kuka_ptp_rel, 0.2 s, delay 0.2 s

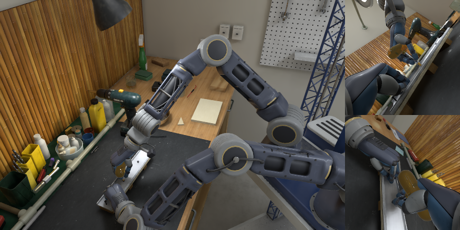R joints 49 45 40 102 -67 12 43, 761 -289 58, 1 7 -100, 100 -9 0, 0, tips 16 32 103, 16 48 105, 4 37 103, -10 38 101. L joints -32 73 -30 66 125 77 -129, 811 -242 34, 15 -66 -74, -15 72 -68, 0, tips 12 -41 102, 18 -44 106, 4 -43 106, -11 -38 103. Torso joints 529. Camera 866 374 787, -33 -74 -59, -91 42 -1

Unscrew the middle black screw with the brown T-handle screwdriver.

R: PTP_REL {A1 5.25, A2 11.47, A3 13.15, A4 -6.00, A5 4.56, A6 13.05, A7 -25.57}
